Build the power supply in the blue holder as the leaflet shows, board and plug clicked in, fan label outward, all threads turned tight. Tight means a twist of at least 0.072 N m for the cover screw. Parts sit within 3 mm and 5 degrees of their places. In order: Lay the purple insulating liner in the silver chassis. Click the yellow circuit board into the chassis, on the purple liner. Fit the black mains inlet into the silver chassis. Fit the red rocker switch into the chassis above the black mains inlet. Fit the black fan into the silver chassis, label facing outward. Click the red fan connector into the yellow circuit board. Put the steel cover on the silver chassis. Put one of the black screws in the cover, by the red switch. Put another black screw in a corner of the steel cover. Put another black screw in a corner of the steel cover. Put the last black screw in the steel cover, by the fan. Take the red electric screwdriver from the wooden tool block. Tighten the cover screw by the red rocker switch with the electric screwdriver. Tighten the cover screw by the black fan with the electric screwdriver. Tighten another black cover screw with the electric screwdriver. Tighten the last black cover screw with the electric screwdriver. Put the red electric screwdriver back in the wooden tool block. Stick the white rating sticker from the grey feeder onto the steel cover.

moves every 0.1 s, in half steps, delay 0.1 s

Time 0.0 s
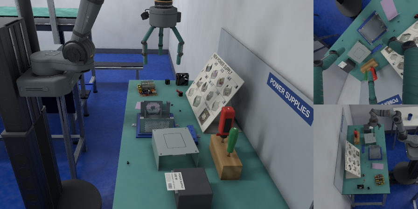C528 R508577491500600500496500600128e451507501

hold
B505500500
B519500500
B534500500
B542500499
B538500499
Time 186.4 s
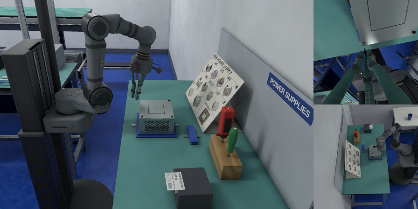C528 R480637531481598499553509415012e446549503

R504522498500500536500
R502522498499502534500
R502516498499502528500
R502506500500500518500
R504500500
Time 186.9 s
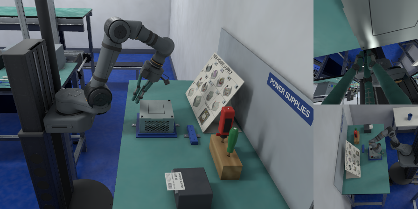C528 R481642531453588499547524415012e466554511

R506494499500500502500
R506490499
R508490501
R508492501500500498500
R506494499499500490500
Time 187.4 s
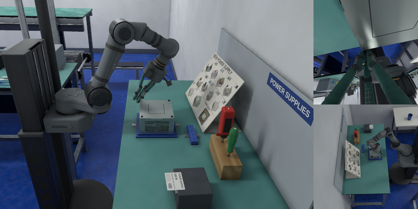C528 R482640531450586499546526415012e469555512

R504496500500500480500
R502498500501500470500
R502498500502500462500
R502498500502500456500
R500496502502500456500
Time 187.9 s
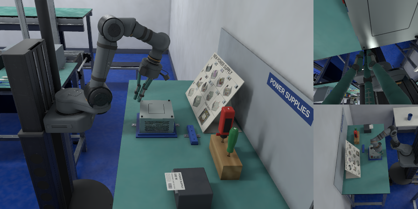C528 R483640531469595499550516415012e456550507

R502496502502500464500
R504494502501500474500
R508490499500500484500
R508486501
R510490501
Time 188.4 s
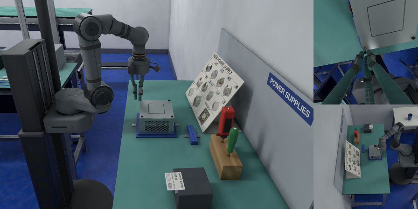C528 R484638531499600500553501415012e438549499

R512496501
hold
R502500500500500498500
hold
hold
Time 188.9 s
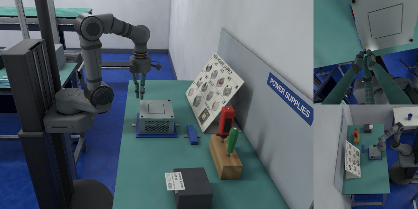C528 R486637531500600500553500415012e438549500

hold
hold
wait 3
R502504498
R504508498
R502508500
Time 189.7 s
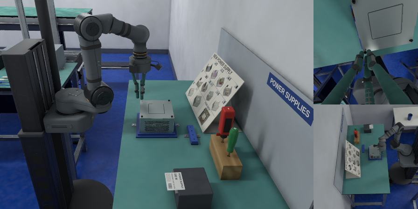C528 R486637531500600500553500415012e438549500

R502506500
hold
R500502500
hold
hold
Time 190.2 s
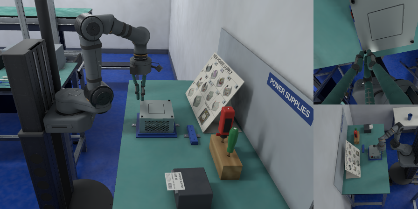C528 R486639531500600500553500415012e439549500

R500500500498500500500
hold
hold
hold
R500502500
hold
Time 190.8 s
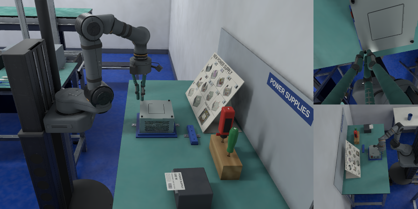C528 R486639531500600499553499415012e439549500

R500504502
R500506500
hold
R500506500
hold
hold
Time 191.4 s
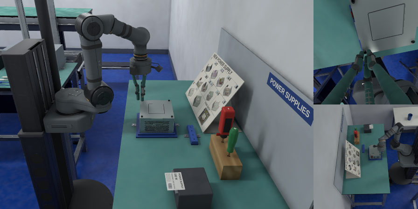C528 R486639531500600499553499415012e439549500

hold
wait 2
R498496500
R498488500
R498486500
R498490500
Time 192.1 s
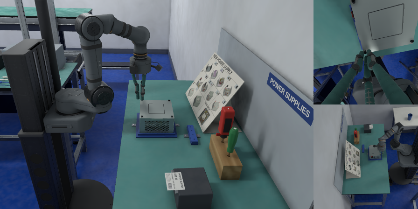C528 R486638531500600499553499415012e439549500

hold
R500498500
hold
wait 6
R502504500
R502510500502500498500
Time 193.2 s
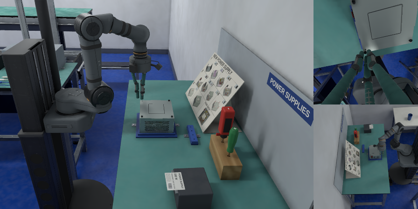C528 R486637531500600499553499415012e438549500

R502510500
R500506500
R500504500
hold
hold
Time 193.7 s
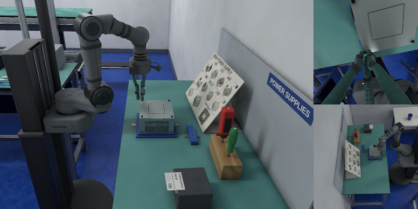C528 R486639531501600500553499415012e438549500

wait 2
R500502500
R500504500
R500504500
R500504500
R500506500
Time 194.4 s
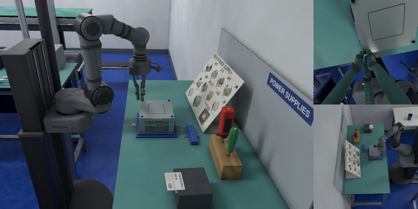C528 R486639531501600500553499415012e439549500

hold
hold
R500506500
hold
hold
hold
